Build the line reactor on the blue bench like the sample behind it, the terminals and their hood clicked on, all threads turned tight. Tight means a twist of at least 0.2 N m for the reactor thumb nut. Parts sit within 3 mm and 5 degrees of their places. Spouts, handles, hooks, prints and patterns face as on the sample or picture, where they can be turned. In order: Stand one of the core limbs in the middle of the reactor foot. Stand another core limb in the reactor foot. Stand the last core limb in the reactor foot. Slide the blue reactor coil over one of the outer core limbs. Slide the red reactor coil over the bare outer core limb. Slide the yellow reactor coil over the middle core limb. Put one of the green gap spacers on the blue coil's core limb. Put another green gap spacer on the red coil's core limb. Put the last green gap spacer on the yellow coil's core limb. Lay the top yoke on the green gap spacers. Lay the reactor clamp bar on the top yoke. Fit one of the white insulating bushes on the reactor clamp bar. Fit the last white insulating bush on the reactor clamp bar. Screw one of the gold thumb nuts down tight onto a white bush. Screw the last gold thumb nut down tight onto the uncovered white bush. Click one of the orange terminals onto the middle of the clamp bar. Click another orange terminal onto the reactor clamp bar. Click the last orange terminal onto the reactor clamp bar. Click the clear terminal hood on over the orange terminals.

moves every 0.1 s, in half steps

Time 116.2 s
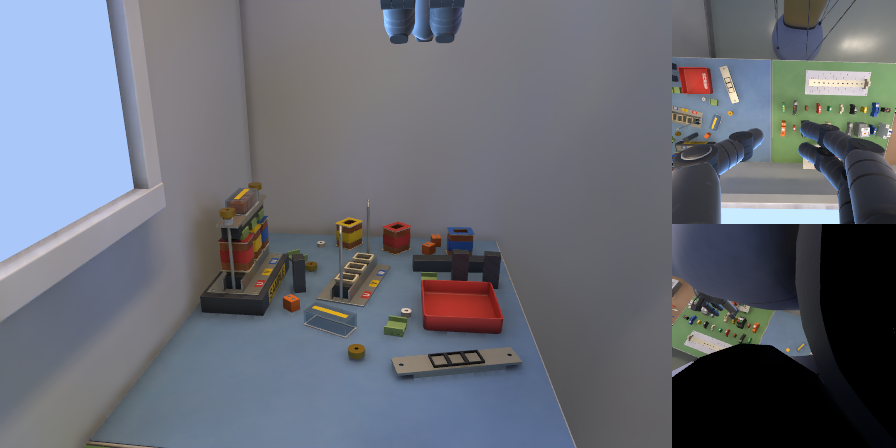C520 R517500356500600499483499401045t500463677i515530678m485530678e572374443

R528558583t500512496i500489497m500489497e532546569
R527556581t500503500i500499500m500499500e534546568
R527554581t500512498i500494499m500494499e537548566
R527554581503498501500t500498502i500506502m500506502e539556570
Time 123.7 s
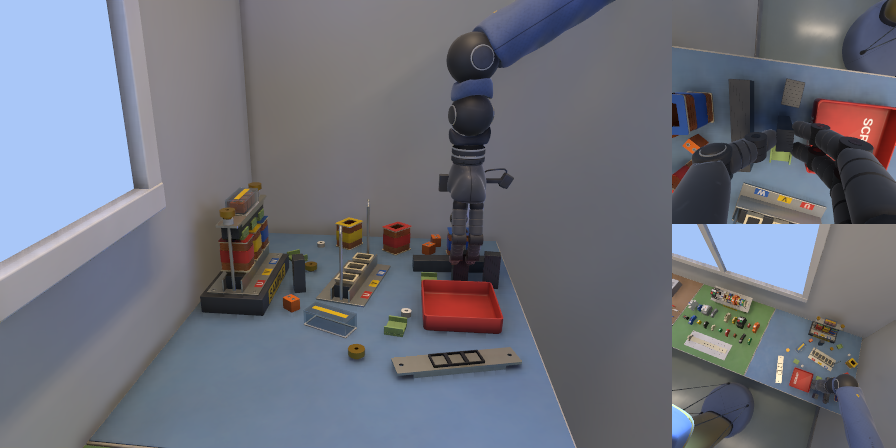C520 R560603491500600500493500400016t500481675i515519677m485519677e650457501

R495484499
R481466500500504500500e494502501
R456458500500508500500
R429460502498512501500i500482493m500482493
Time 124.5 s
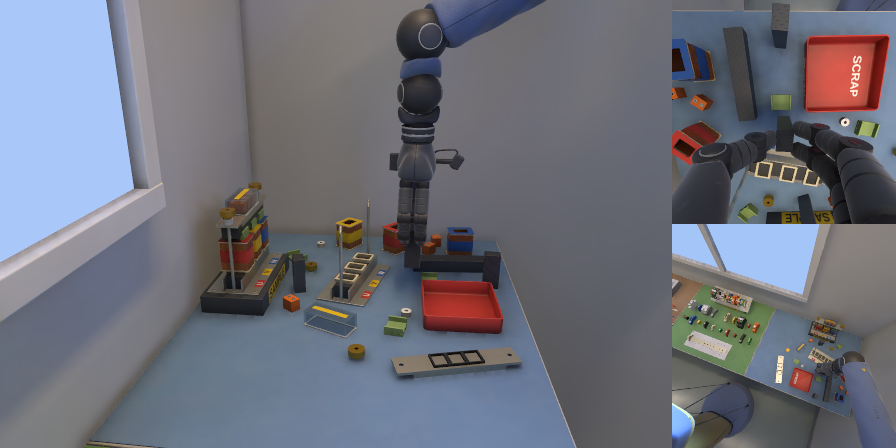C520 R534593492500600498478498402016t500481675i515519678m485519677e630453500

R407478504498516501500e426532488
R409480503499516503500e431532485
R418490502501516502500
R434498499500512500500
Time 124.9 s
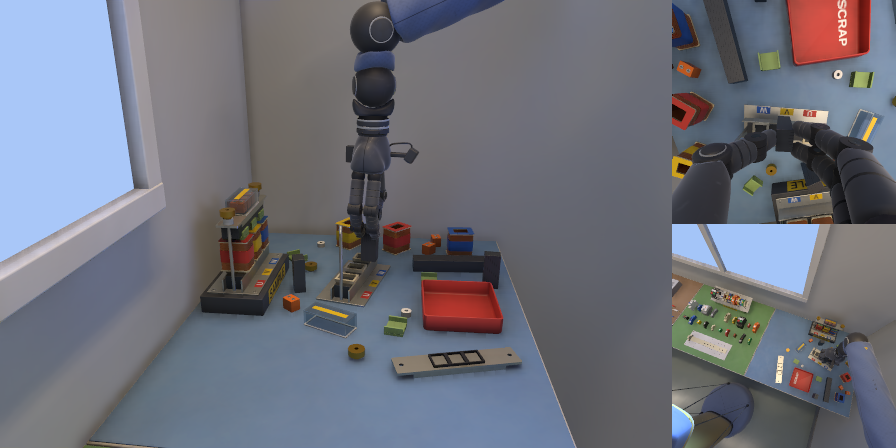C520 R514590494499600497467497406016t500481675i515519678m485519677e613457496

R463502501500508500500m500483493
R486498499
R501494497
hold
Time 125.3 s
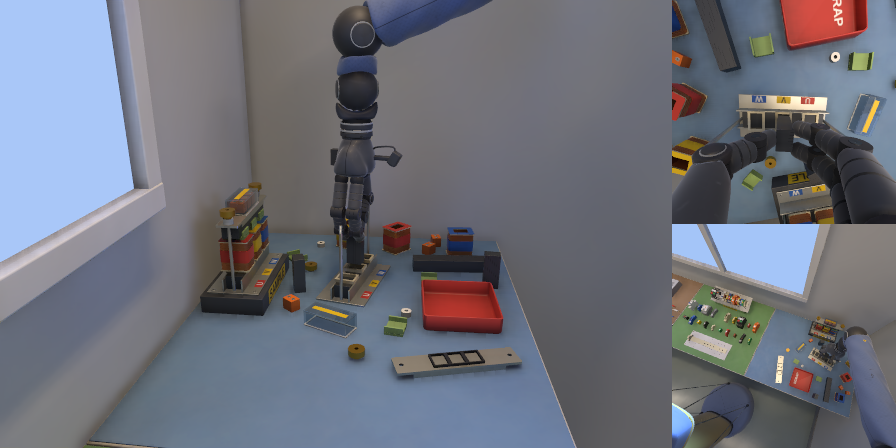C520 R509592494499600497464497407016t500481675i515519678m485519677e609458495

R503492498501500502500
R501494497
R500498496501502502500
R499504494502504503500
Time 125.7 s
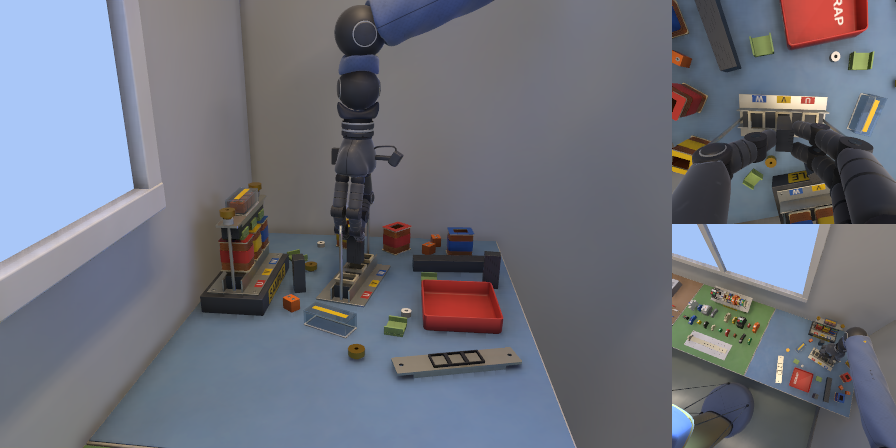C520 R508592494498600497463497407016t500481675i515519678m485519677e609458495

R501506495503504505500
R502508496
R503508498
R502506499
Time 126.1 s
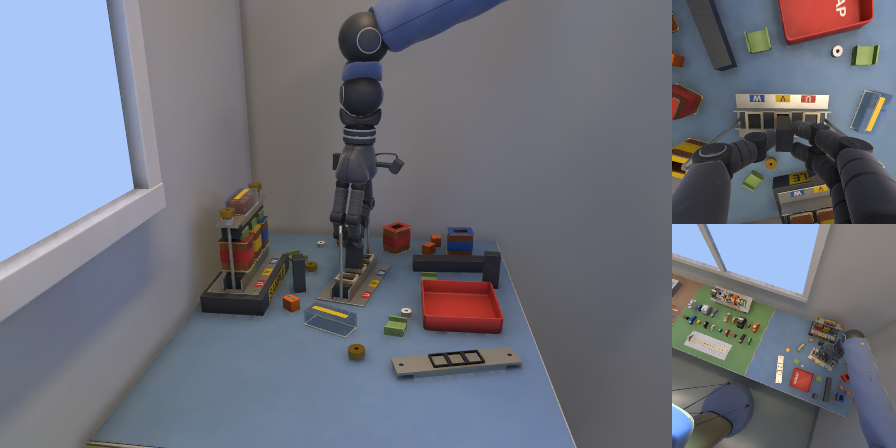C520 R508594494496600499461497408016t500481675i515519677m485519677e610459495

R502506499
hold
hold
R502500496
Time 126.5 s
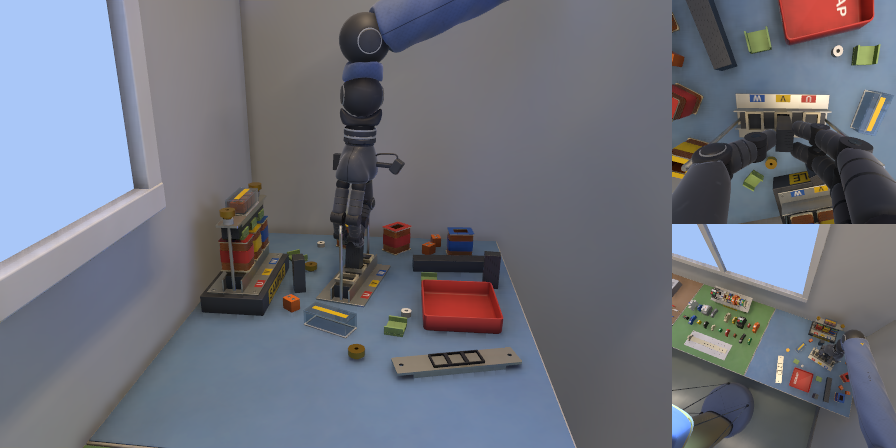C520 R508594494496600499461497408016t500481675i515519677m485519677e610459495

R502494496
R502488499
R503484498
hold
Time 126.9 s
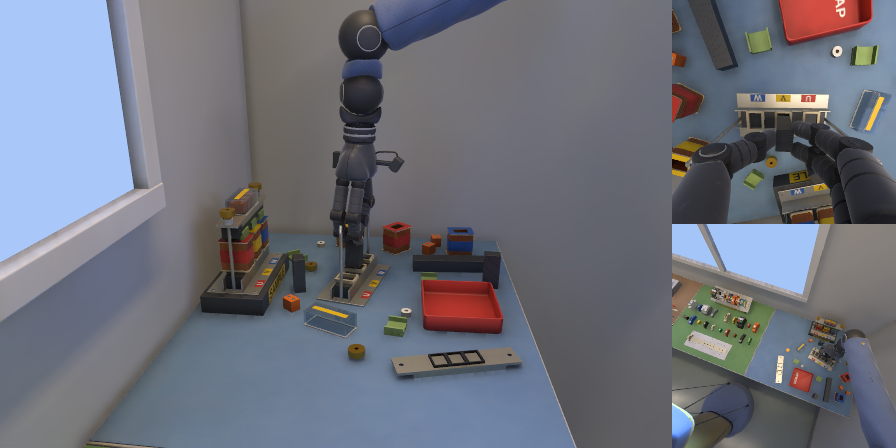C520 R508593494496600499461497408016t500481675i515519677m485519677e610459496

R502490496
hold
hold
hold
hold
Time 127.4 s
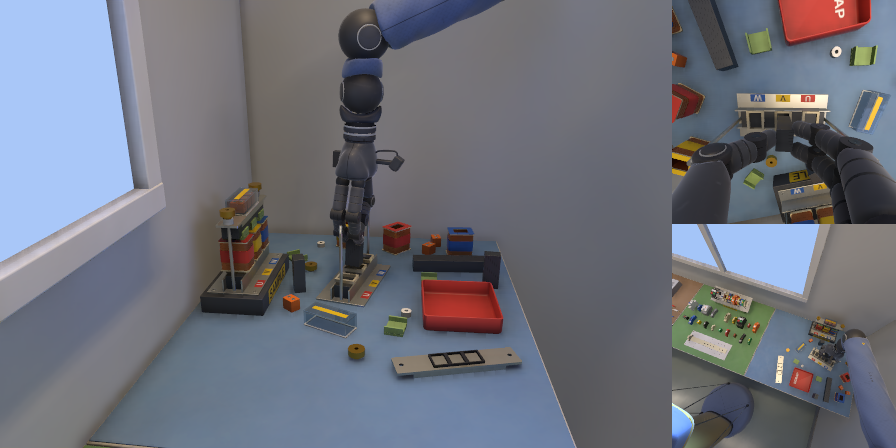C520 R508593494496600499461497408016t500481675i515519677m485519677e610459496

R503494498500496496500
R503496498496494493500
R501500497497496495500
R501506497
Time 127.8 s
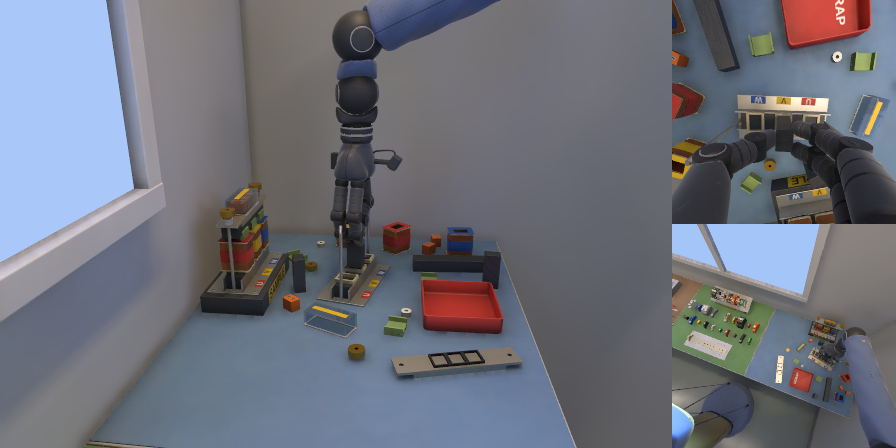C520 R508594494500600497464497407016t500481675i515519677m485519677e608459495

R502506496
R502504496
hold
hold
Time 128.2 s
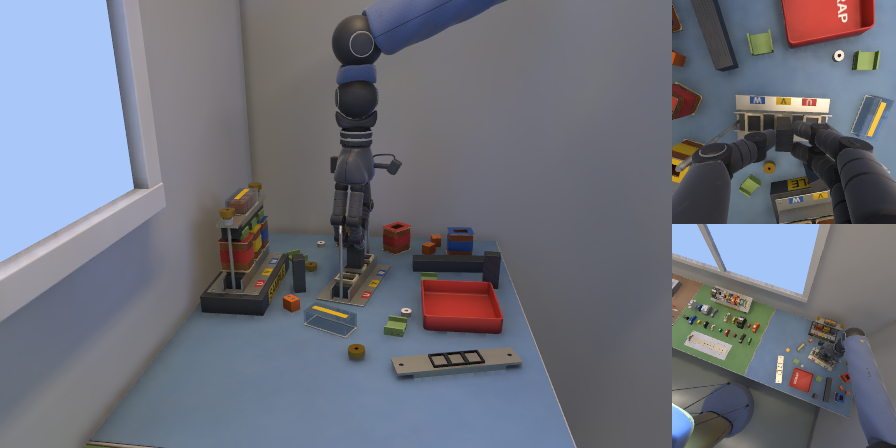C520 R508595494500600497464497407016t500481676i515519677m485519677e607460495

Rt500516494i500486495m500487496
Rt500505498i500495498m500495498
R503492498t500499500i500501500m500501500
R503490498t500498500i500502500m500502500e492494498
R501482497t500497500i500503500m500503500
R505472497t500496500i500504500m500504500
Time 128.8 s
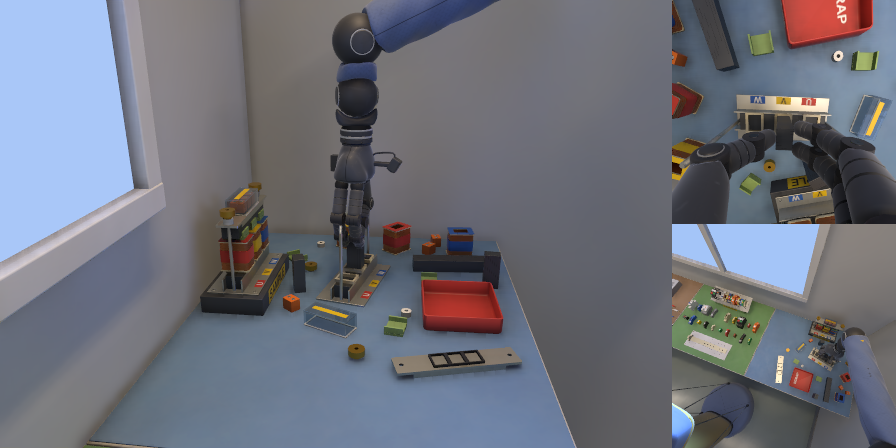C520 R508594494499600497464497407022t500478676i515522678m485522678e607458495

R526470496500498500500t500492500i500507500m500507500
R548472495
R574484491502496499500
R594496491502496499500i500502500m500502500
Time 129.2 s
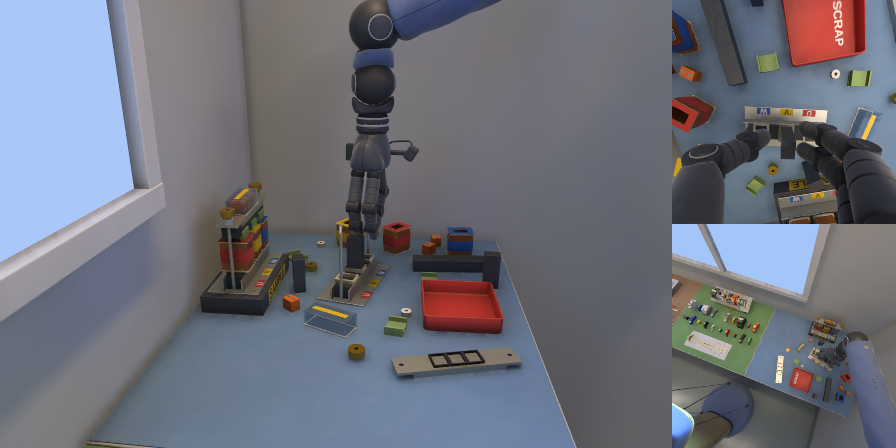C520 R518589493500600498466498406036t500470676i515528678m485528678e618457498

R601504489500496500500
R601506489500496500500e584502516
R599506490502496499500
R598506488502496499500
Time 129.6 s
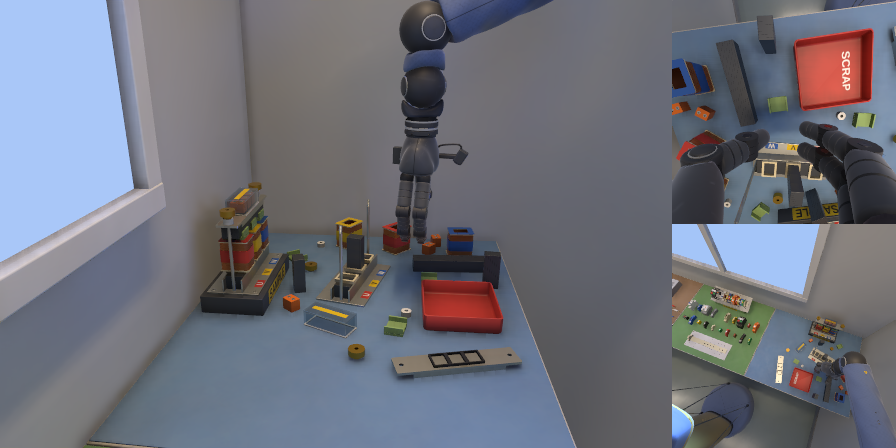C520 R540591491499600499469499405037t500470676i515529678m485529678e638457501

R601508489501496497500
R602508491501496497500
R599508490500494500500
R594508491500496500500
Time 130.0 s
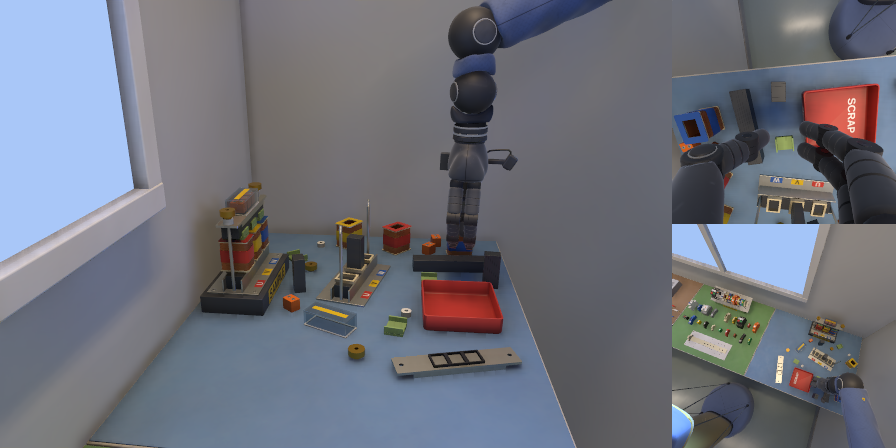C520 R562593489500600500472500404037t500470676i515529678m485529678e659460501

R577512492502496499500
R551516493
R526510494
hold
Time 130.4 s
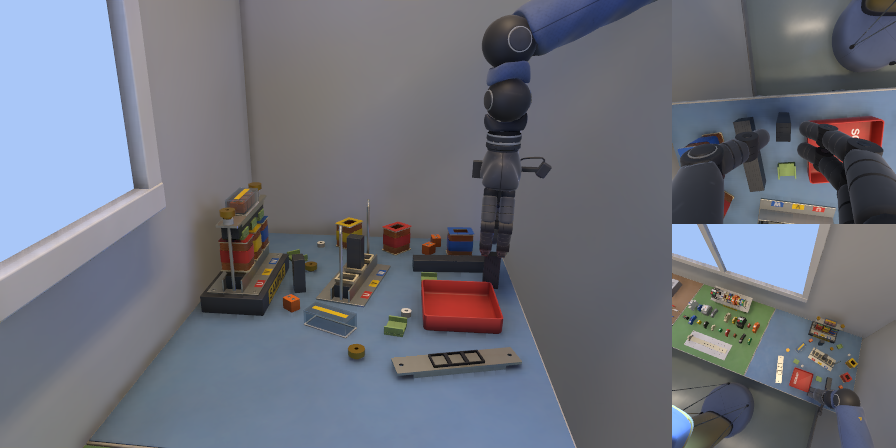C520 R575596488500600501474501403037t500470676i515529678m485529678e670461500

hold
hold
R502508499500494500500
R502518499500490500500
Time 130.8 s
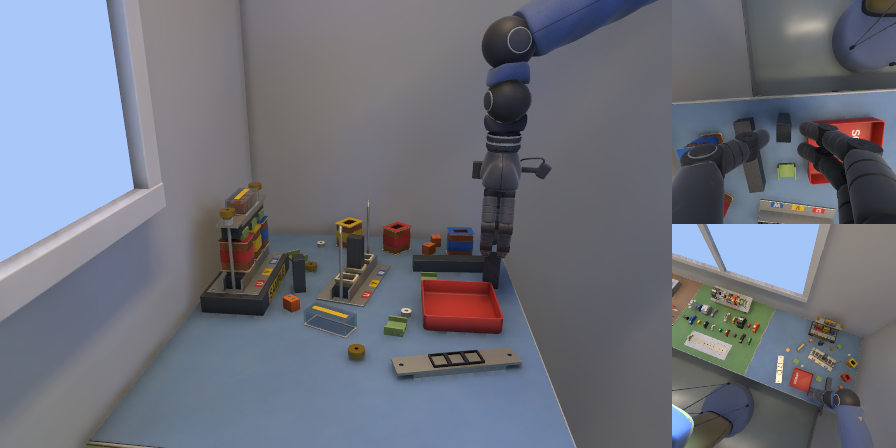C520 R575597488500600500476500403037t500470676i515529678m485529678e669461500

R502522499500492500500
R501520497
R502514496500500500500
R502506496
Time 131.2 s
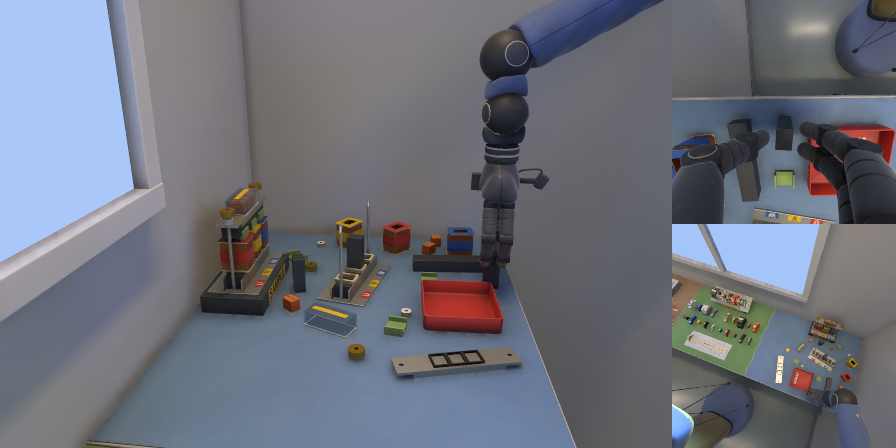C520 R575602488501600500479500402037t500470676i515529678m485529678e667461500

hold
hold
hold
Rt500507500i500492500m500492500
Rt500501500i500498500m500499500
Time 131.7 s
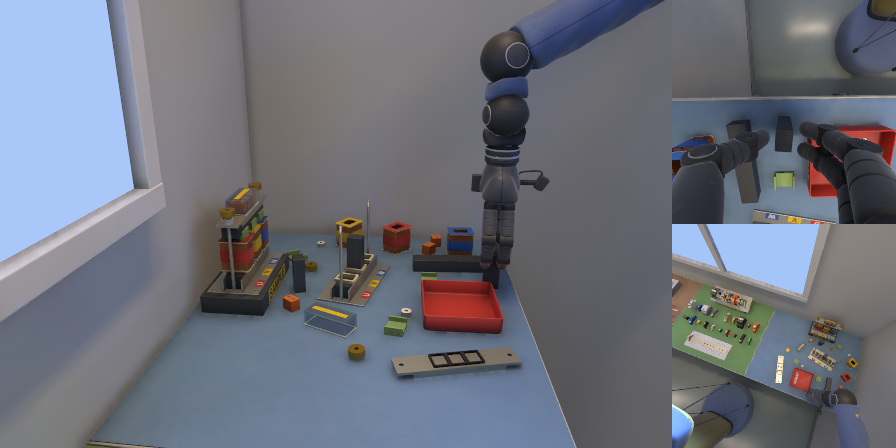C520 R575603488501600500479500402037t500470676i515529678m485529678e667461500

Rt500512497i500490498m500491498
Rt500504500i500495500m500496500
hold
Rt500495502i500502501m500498501
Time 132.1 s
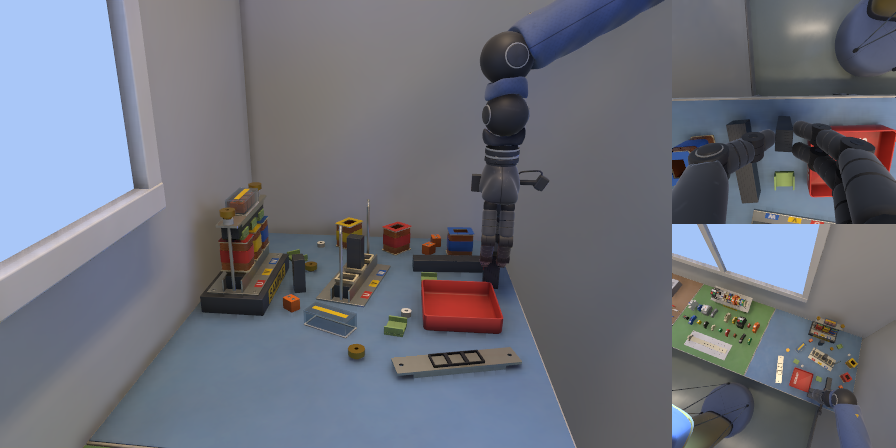C520 R575603488501600500479500402021t500478676i515521678m485522677e667461500

Rt500499500i500500501m500499500
Rt500513496i500490497m500491497
Rt500526489i500480492m500482493
Rt500530485i500475489m500477490
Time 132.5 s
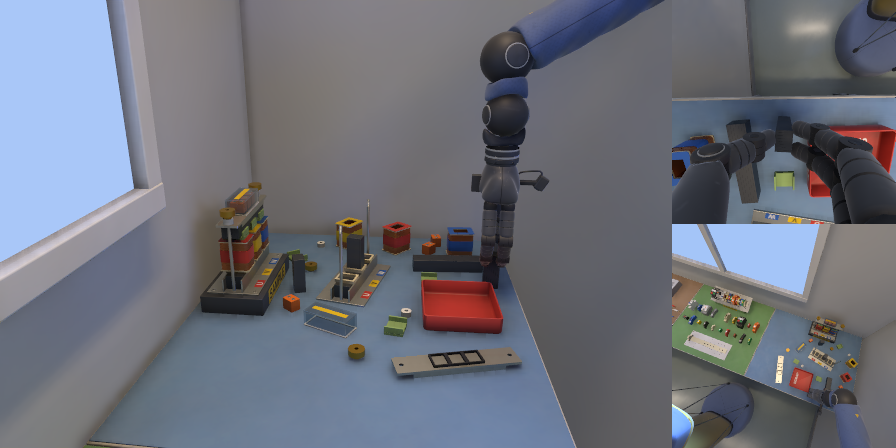C520 R575603488501600500479500402017t500480675i515519678m485519677e667461500

Rt500528486
Rm500477491
R501496497t500527487
hold
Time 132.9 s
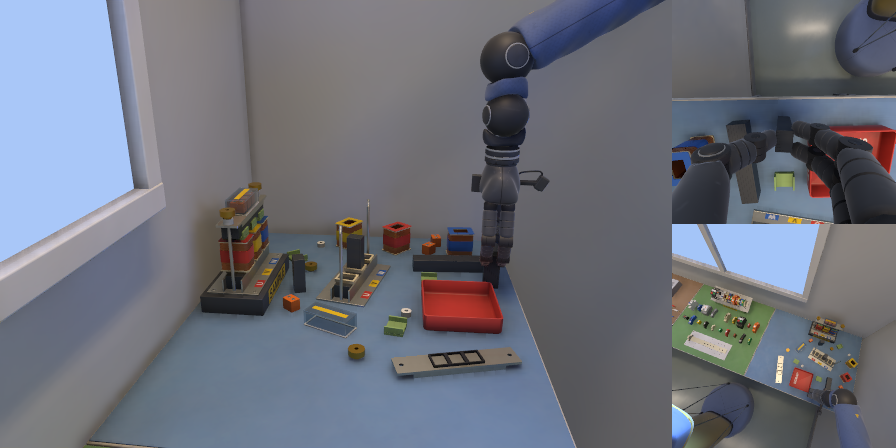C520 R575603488501600500479500402016t500481675i515519677m485519677e667461500

hold
R489476497
R472456496500502500500t500526488i500477491m500478491
R444452491500504500500
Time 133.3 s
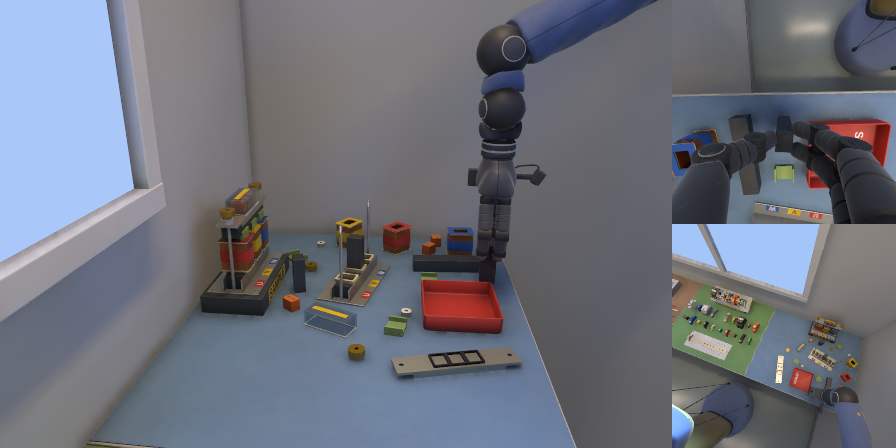C520 R572599488501600500478500402016t500481675i515519677m485519677e666461500

R418454488498504501500t500525488i500478491m500479491
R406458486498506501500
R404462487500506500500t500524489i500479491m500480491
R407464488500506500500
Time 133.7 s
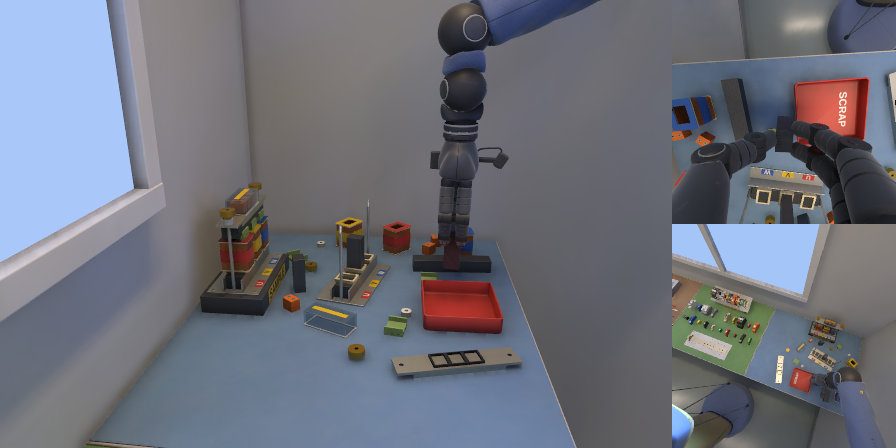C520 R552591486500600499474499403016t500481675i515519678m485519677e649460501

R408462487500506500500
R410462489500504500500
R408462487498504501500
R408462487499506503500
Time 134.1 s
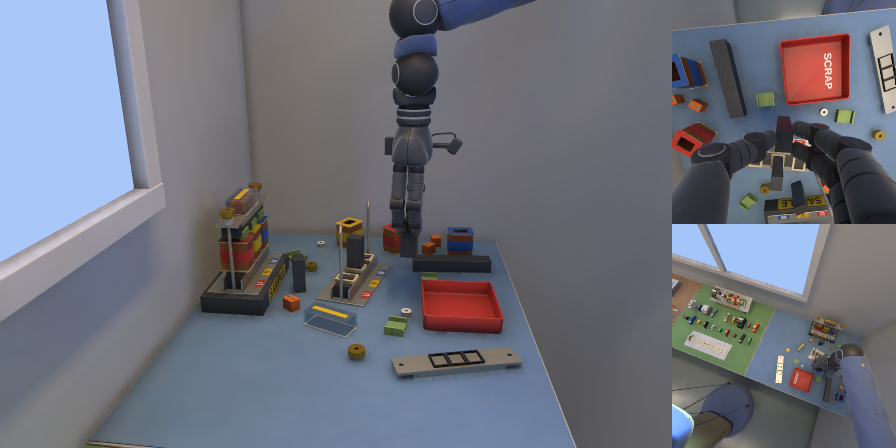C520 R531584484500600498471498404016t500481675i515519678m485519677e631459500

R407464488501506502500t500523490m500481492
R407466488500506500500e403454478
R414472488500506500500e407452476
R423482492i500480492e418472476
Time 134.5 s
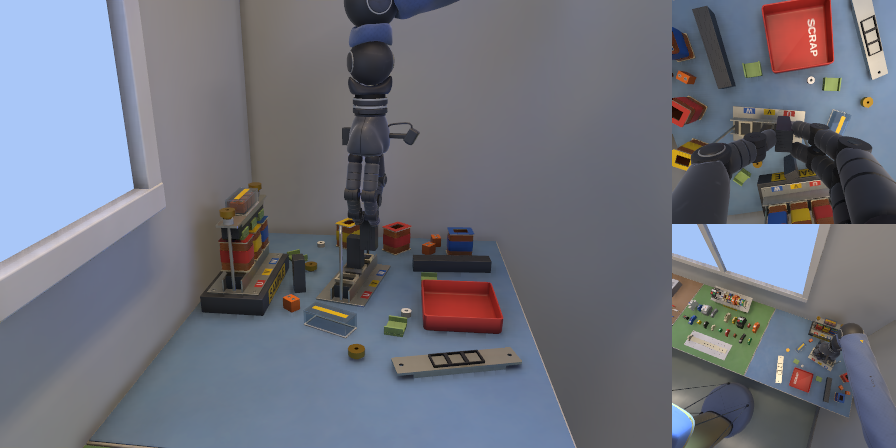C520 R511578482500600497466497406016t500480675i515519678m485519677e612454496

R448504491501502502500t500523490e442498481
R484514496t500522490
Ri500481492
hold
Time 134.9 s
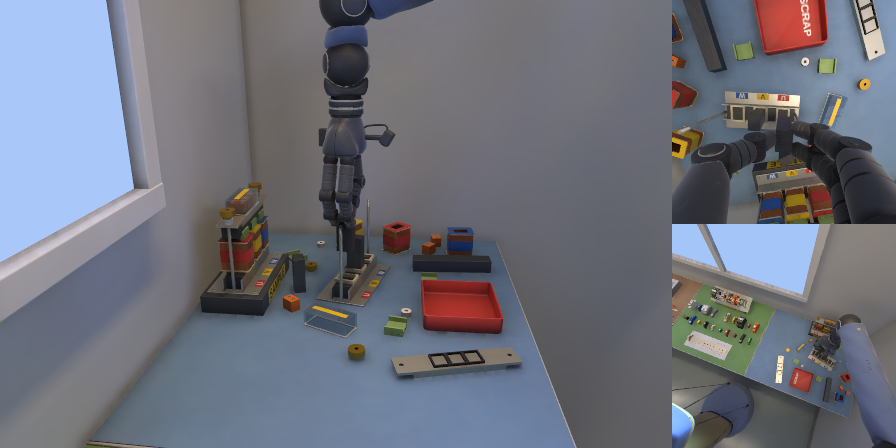C520 R504580482500600497466497406016t500480675i515519678m485519677e605453494

hold
R500514496502498499500
R500532496505496497500
R500538496
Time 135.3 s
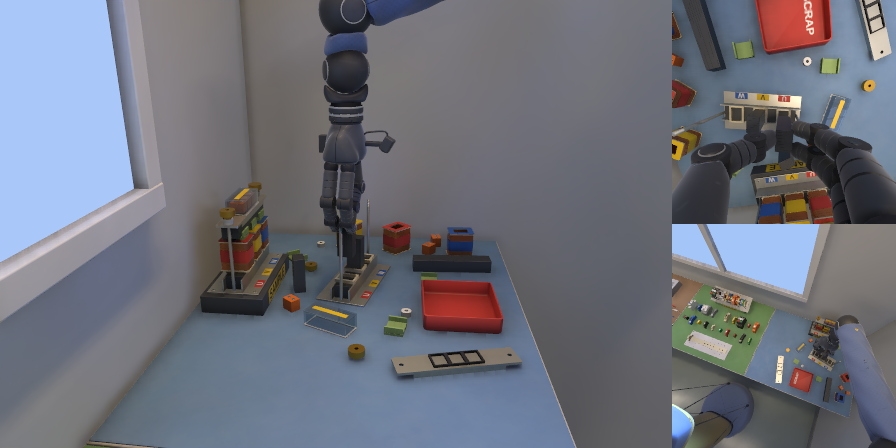C520 R504583481500600498467498406016t500480675i515519678m485519677e603454493

R502534496
R503530498
R503528498
R502522496
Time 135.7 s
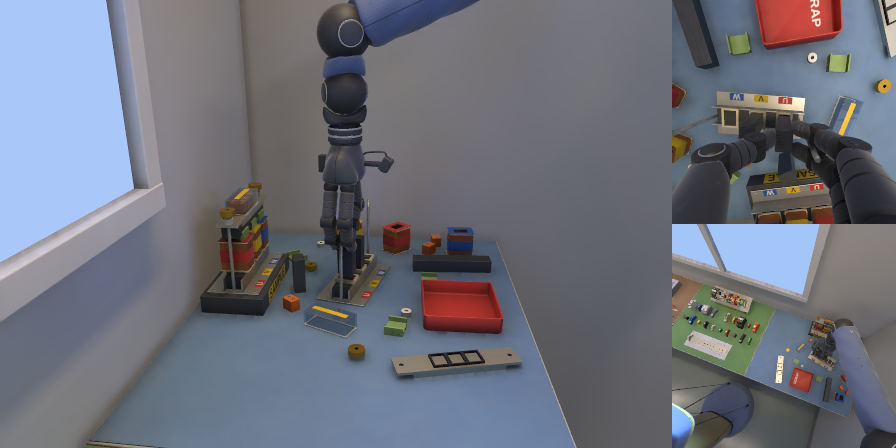C520 R504592481501600499467500406016t500480675i515519678m485519677e601458493

R501512497
R501506497
R502504496e491502496
R503500498
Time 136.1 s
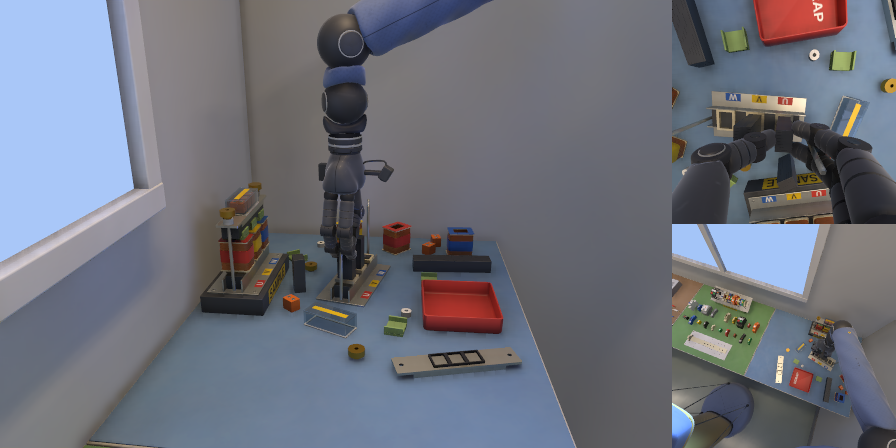C520 R504595481501600499467500406016t500480675i515519678m485518677e600459492

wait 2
R501498497
Rt500517493i500485495m500486495
Rt500506498i500495498m500495498
R501496497t500499500i500501500m500501500
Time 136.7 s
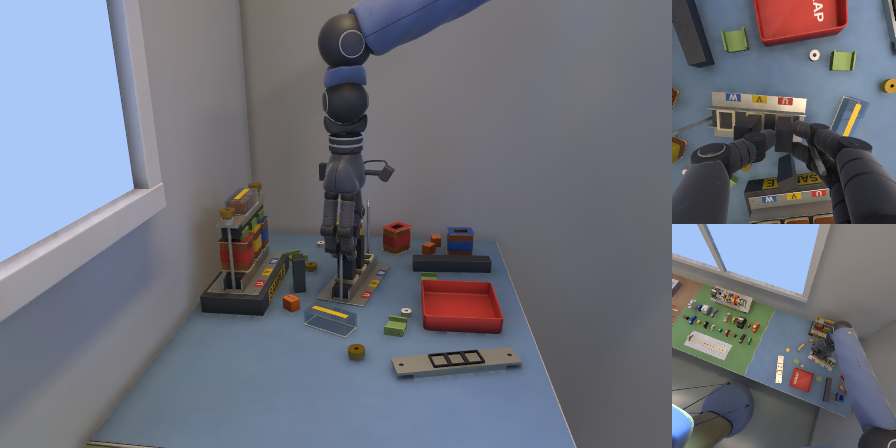C520 R504595481501600499467500406017t500479675i515519678m485519677e600459492

R501494497t500498500i500502500m500502500
R501490497t500497500i500503500m500503500
R501482497t500496500i500504500m500504500
R502472496t500489500i500511500m500510500
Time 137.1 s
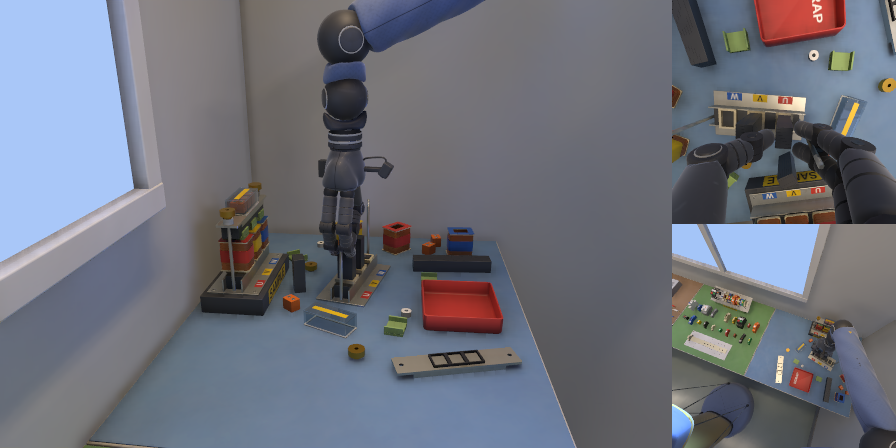C520 R504593481501600500467500406026t500475676i515523678m485523677e600458492

R505458497t500491501m500510501
R503446498t500493501
R497428499500496500500
R490416499500492500500e495466496
